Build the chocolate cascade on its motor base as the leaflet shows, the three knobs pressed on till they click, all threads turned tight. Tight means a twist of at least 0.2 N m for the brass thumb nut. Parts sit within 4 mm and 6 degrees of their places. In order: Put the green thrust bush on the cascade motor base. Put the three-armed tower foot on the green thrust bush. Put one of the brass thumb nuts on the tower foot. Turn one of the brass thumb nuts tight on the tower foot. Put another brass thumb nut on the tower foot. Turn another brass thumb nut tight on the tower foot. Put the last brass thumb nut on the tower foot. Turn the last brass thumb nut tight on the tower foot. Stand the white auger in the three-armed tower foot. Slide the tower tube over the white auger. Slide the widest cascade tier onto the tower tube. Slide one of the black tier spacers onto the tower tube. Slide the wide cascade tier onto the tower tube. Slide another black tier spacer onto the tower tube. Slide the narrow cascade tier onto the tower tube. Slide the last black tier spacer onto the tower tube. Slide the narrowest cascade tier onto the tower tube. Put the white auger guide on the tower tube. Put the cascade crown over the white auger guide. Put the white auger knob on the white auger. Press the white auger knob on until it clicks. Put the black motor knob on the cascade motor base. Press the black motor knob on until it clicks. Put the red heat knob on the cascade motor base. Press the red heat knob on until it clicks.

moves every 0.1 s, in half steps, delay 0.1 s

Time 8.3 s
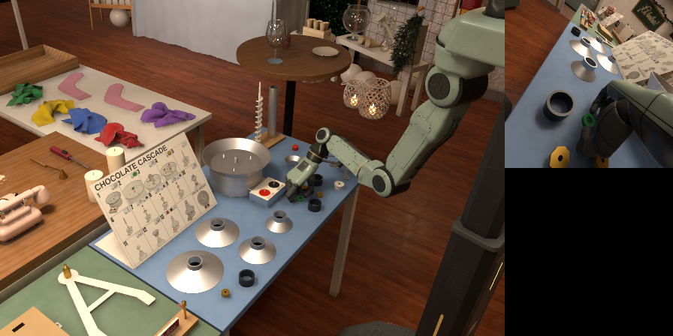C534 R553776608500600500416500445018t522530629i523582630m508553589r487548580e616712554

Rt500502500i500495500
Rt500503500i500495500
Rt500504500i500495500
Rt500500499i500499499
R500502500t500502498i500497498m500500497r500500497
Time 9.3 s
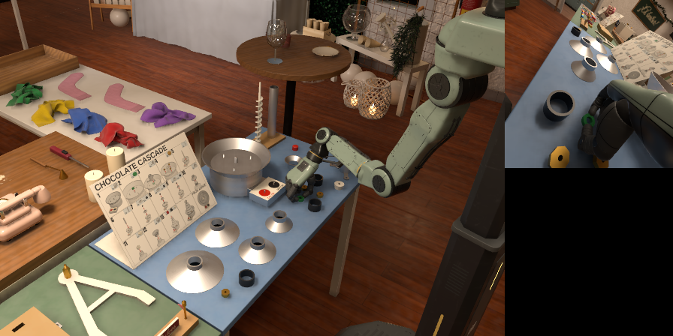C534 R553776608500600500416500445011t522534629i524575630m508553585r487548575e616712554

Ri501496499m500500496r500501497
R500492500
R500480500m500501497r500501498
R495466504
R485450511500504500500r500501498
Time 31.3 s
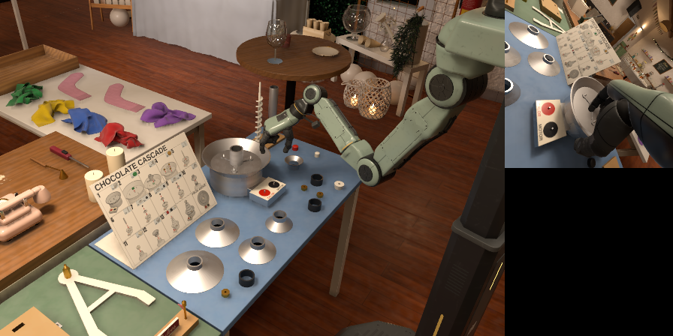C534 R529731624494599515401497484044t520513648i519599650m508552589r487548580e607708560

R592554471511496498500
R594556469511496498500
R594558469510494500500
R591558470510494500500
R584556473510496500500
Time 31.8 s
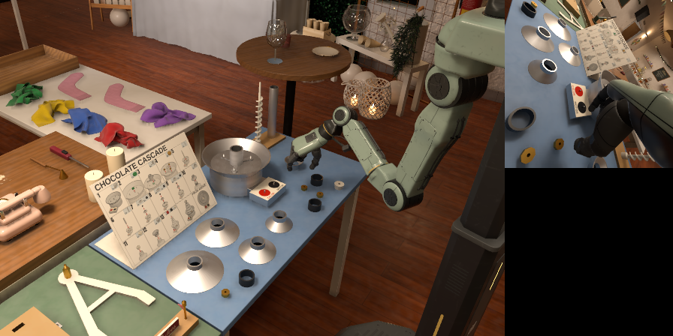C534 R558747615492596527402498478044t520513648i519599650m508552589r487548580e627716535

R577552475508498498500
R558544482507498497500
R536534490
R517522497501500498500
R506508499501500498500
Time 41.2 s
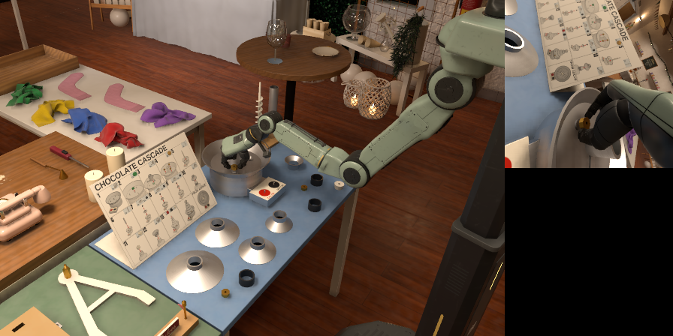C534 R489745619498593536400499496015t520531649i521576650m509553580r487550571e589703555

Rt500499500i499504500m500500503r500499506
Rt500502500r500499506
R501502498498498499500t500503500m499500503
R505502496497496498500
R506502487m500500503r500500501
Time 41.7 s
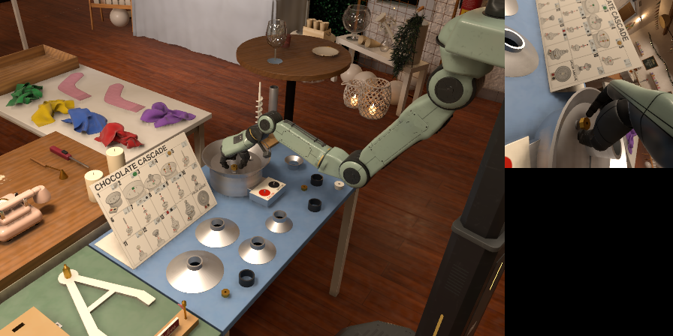C534 R489745618498594535400500495018t520530649i520582650m508553584r487548579e589703556

R506500473m500500503
R516500477r500500501
R528498498m500500503
R518500517
R495500528i500499499
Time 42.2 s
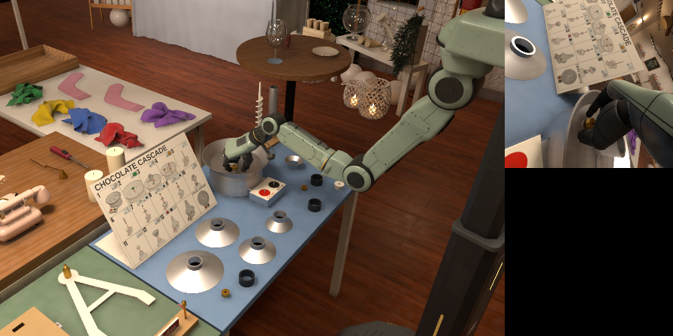C534 R493745615498594534400500494018t520531649i520584651m508553588r487548580e593705553

R496502538500500500500i500496499
R506502541i500495499
R499500533i500493499
R477498523i500492499
R462498503i500495499
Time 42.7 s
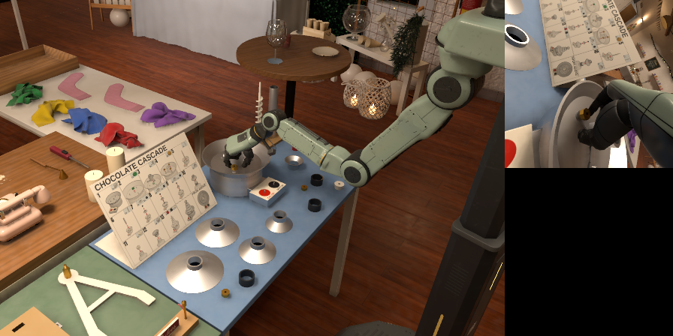C534 R492745623498594534400500494018t520531649i520583650m508553589r487548580e590703557

R459500486i500501500
R479502474
R503498471
R505498465
R494498462t505504499
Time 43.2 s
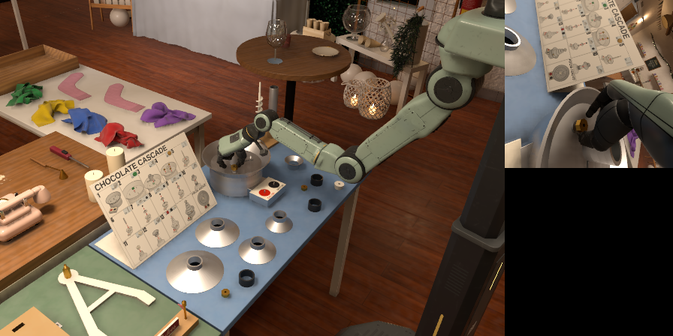C534 R486745619498594534400500494020t516527649i520581650m508553589r487548580e587702556

R502498465t505507499
R522500474t505510499
R538502494
R542500517t499500500
R522500527
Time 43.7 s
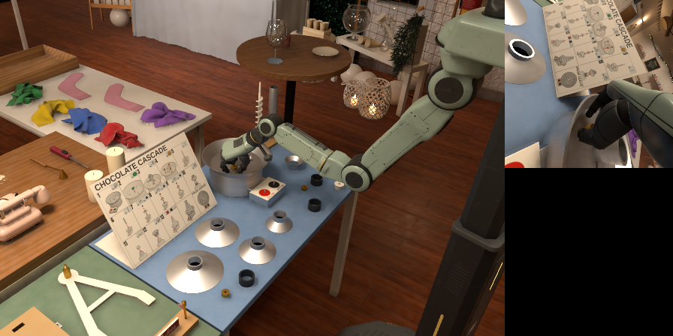C534 R490745613498594534400500494014t521534648i520581650m508553589r487548580e592705552

R497500529t498497500
R494500537
R507502543i499496500
R501502537i499494499
R479498524
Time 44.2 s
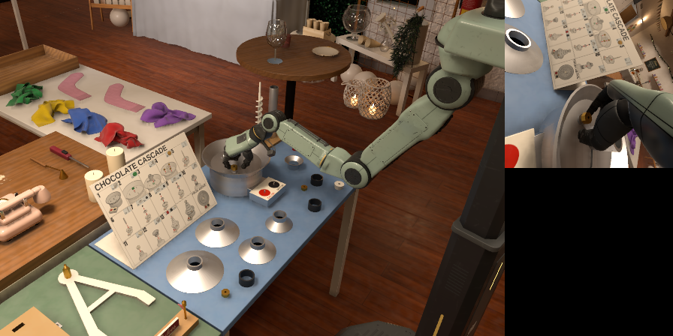C534 R492745621498594534400500493019t519531648i520586651m508553589r487548580e591703556

R460498502
R456500482i500501500
R478502473
R505498472
R506498466t503504500
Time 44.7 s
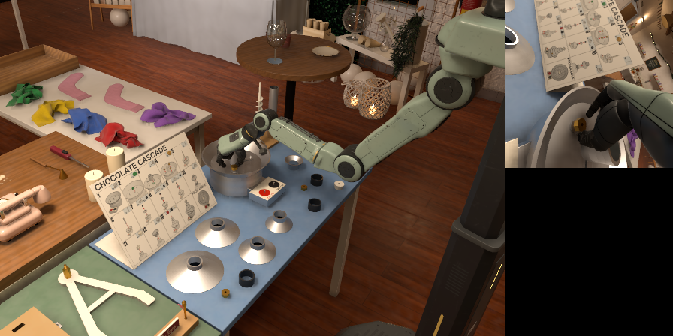C534 R485746621498594534400500494020t517527649i520581650m508553589r487548580e586700558

R495498461t505505500
R502498465t506507500
R521500473t505510499
R537502496
R542500517t499500500
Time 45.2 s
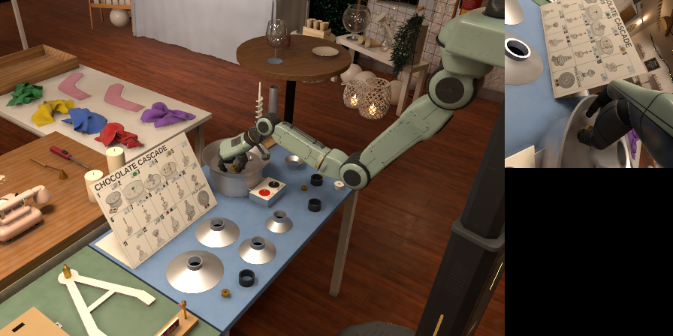C534 R488745613498594534400500494016t521532649i520581650m508553589r487548580e590704553

R524500526t498498500
R499500530t498497500
R494500537i499497500
R506502541i499495500
R500502536
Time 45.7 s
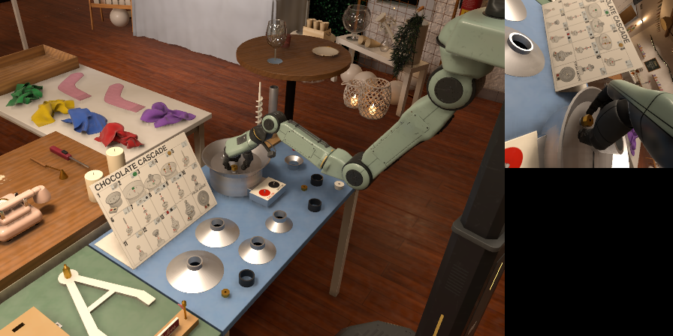C534 R492745619497594534400500493019t520531648i520586651m508553589r487548580e591703556

R479498524i500492499
R462498503i500495499
R457500485i500500499
R478502473i500502500
R505498472
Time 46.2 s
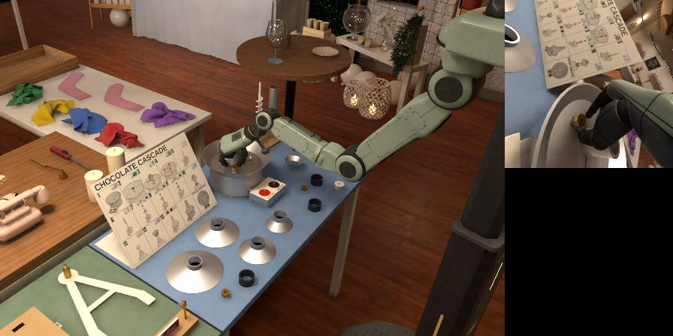C534 R485746622498594534400500494019t518528649i520579650m508553589r487548580e586700558

R506498466t503504500
R494498462t505505500
R502500465t506507500
R521500473t505510499
R538500494t503508499
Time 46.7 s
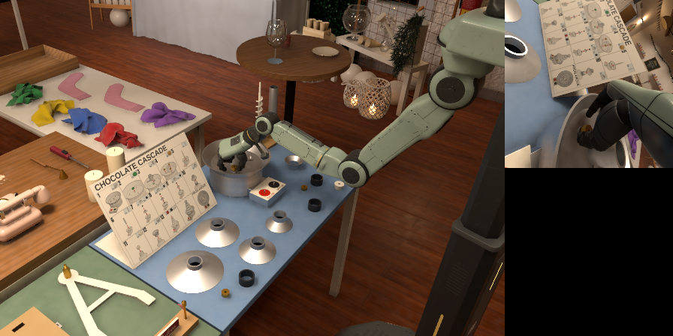C534 R487745614498594534400500494018t520530649i520581650m508553589r487548580e590704553

R542500517t499500500
R522500527
R499500530t498497500
R494500537
R506502541i499495499
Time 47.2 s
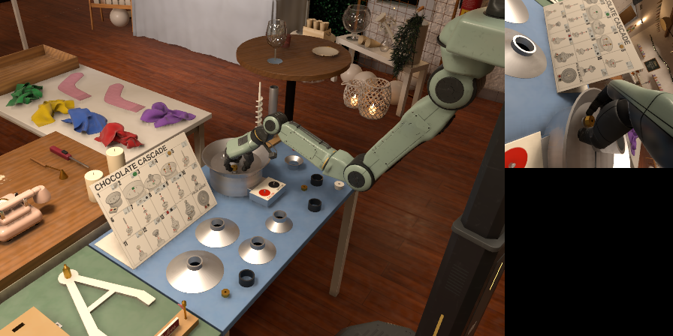C534 R492745616497594534400499493018t520532649i521585651m508553589r487548580e592704554

R500502536i499494499
R479498524i500493499
R462498503
R458500483i499500500
R478500473i500501500
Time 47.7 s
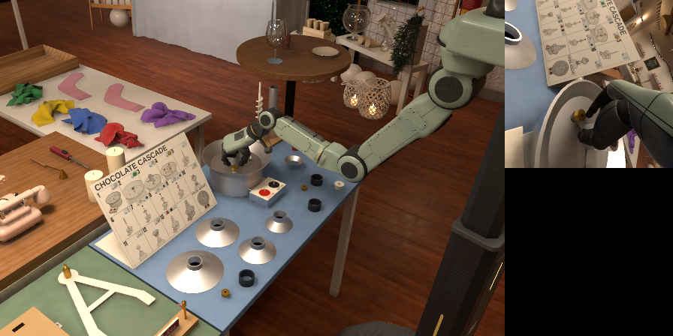C534 R487746623498594534400500494016t520531649i520580650m508553589r487548580e586700559

R505498472
R506498466i500501500
R494498462t504505499
R502500465t505507499
R521500473t505510499
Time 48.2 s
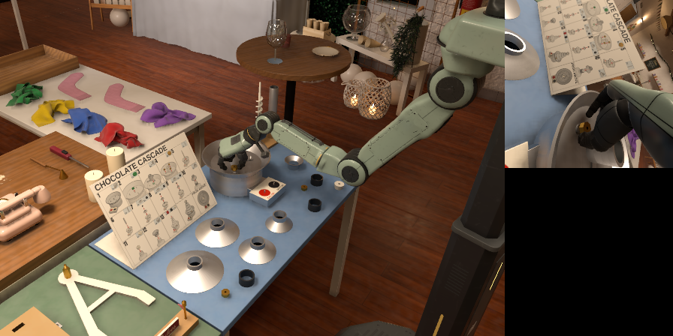C534 R486745615498594534400500494023t518525649i520581650m508553589r487548580e588703554

R538500494t503508499
R543500515t499500500
R530500516
Rt498497500
hold
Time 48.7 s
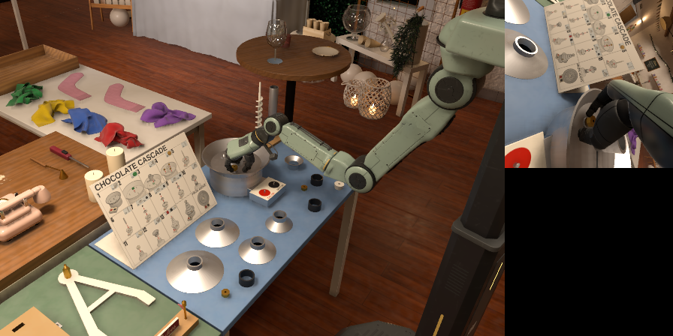C534 R494745614497594534400499493016t520533648i520584650m508553589r487548580e594706553

Rt500499500i500497499
R502500504i499497500
R497500515i499497500
R489500527497500501500i499496500
R494500537497500501500i499495499
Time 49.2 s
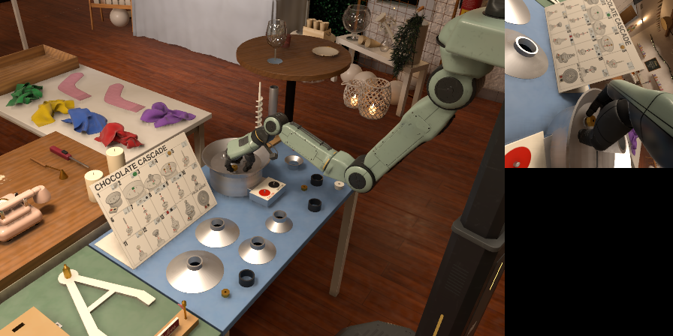C534 R493745615497594533400500493018t520531648i520584651m508553589r487548580e592704554

R506502541
R500502536i500492498
R479500524
R464498502i500494499
R460498485i500501500
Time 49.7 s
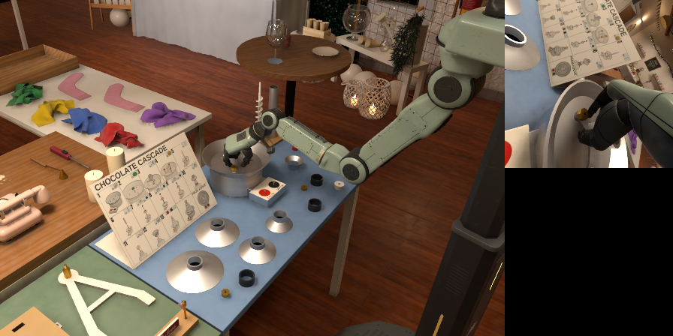C534 R491746624497595532400499493016t520531648i520579649m508553589r487548580e589701559

R478500475i500503501
R503498471
R506498463t503505500
R494498459
R502498465t505507500
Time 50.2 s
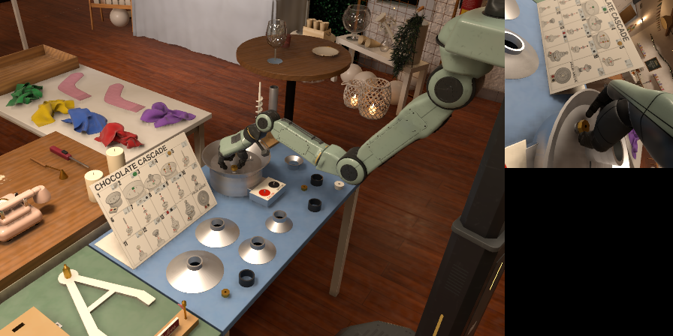C534 R487745618497595532400499493022t516526649i521581650m508553589r487548580e588702557

R523500477t504509499
R538502497
R542500517t499500500
R522500527t499498500
R496500531
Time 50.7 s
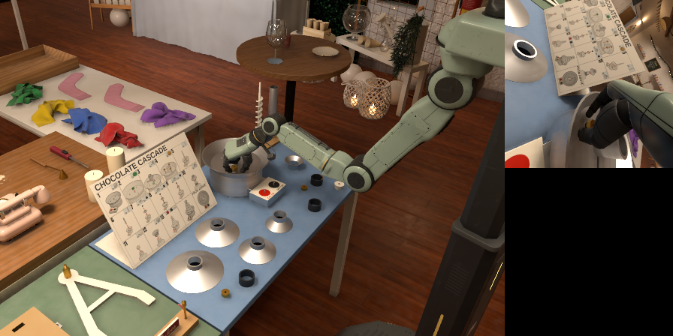C534 R493745615497595532400499493015t520533649i521582650m508553589r487548580e593705553

R492502536i499499500
R505502542i498498499
R500502539i499495499
R479500527
R463498501i500496499
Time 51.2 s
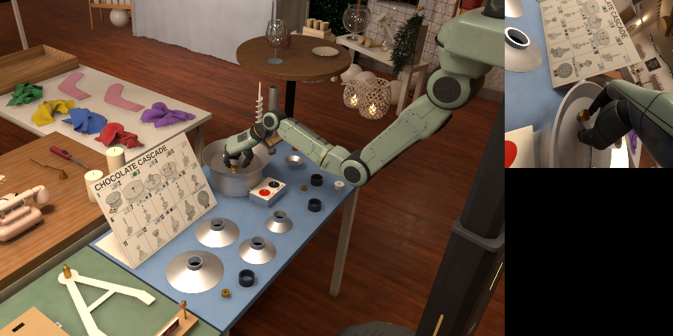C534 R491746623497595532400499493017t520531649i520582650m508553589r487548580e589701559

R457498481i500499500
R478500473i500501500
R503498471t500501500
R506498466t504505500
R495498461t505506499
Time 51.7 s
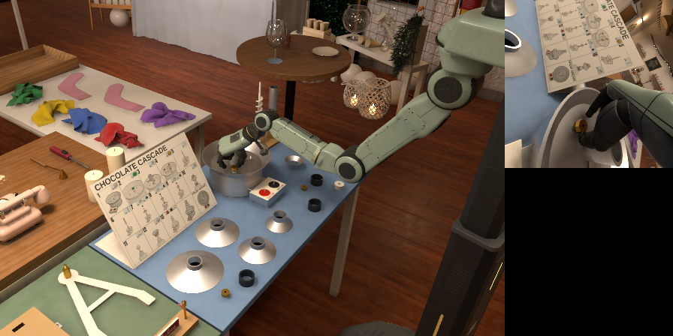C534 R486746620497595533400500493021t515527649i520581650m508553589r487548580e587701558

R502500465t506508499
R521500476t505509499
R538500497t502505499
R542500517t499499500
R522500527t498498500
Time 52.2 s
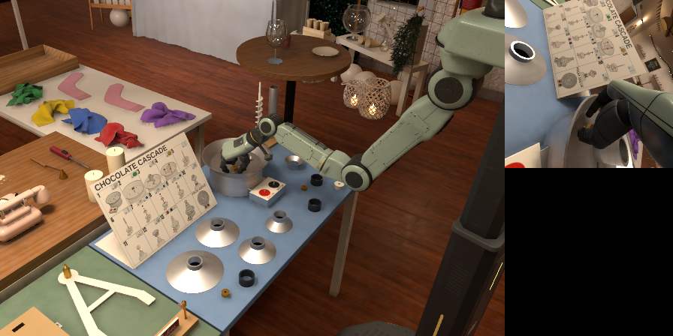C534 R492745613497594533400499493014t522534648i520581650m508553589r487548580e593705553

R497502529
R492502536t499499500
R505502539i499497500
R500502536i499495499
R479500527i500493499
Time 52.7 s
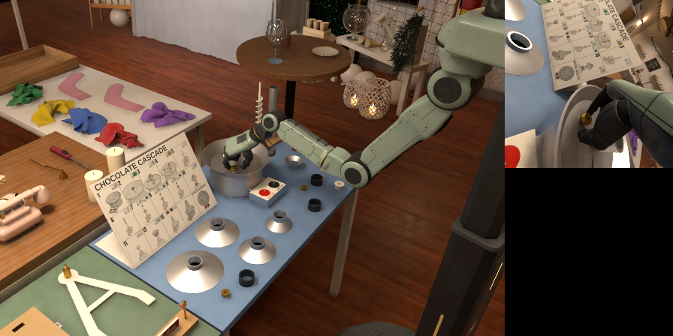C534 R492746620497595532400499493019t520532648i520586651m508553589r487548580e591703557

R463498504i500494499
R458498483i500499500
R478500473i500501500
R503498471
R506498466
